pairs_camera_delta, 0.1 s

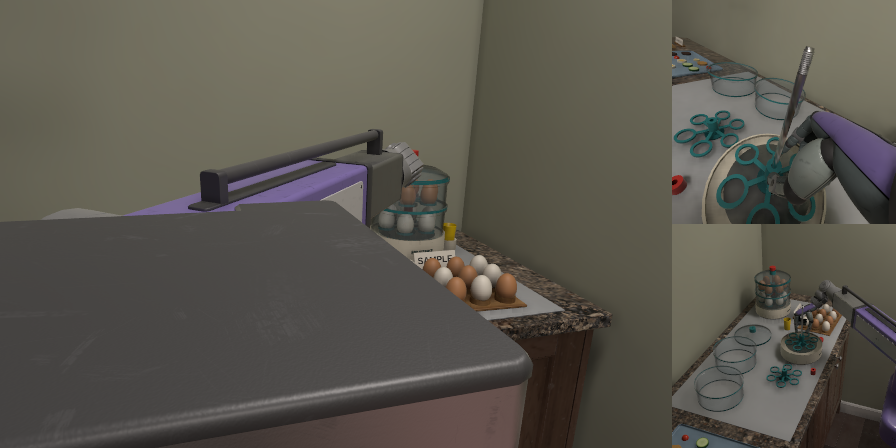R -36 46 990, -39 92 2, -56 -26 78, 15, tips 15 23 122, 15 72 123, 6 35 84, -9 31 77, -18 31 68. Base. Camera 440, 3 -96 -27

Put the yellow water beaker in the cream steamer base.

position x=+1 y=-3 z=+1 rotation rx=+0.0 ry=+0.0 rz=+0.1 grip=+1 thumb thumb_x=+0 thumb_y=+0 thumb_z=+0 index index_x=+0 index_y=+0 index_z=+0 middle middle_x=+0 middle_y=+1 middle_z=+3 ring ring_x=+0 ring_y=+0 ring_z=+0 little little_x=+0 little_y=+1 little_z=+2
